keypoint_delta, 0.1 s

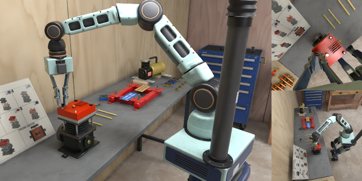R -296 372 891, -1 100 1, 85 0 52, 12. Base. Camera 605, 1 34 94, 100 -2 0

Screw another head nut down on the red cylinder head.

R500504502508501506488501494 B500500500
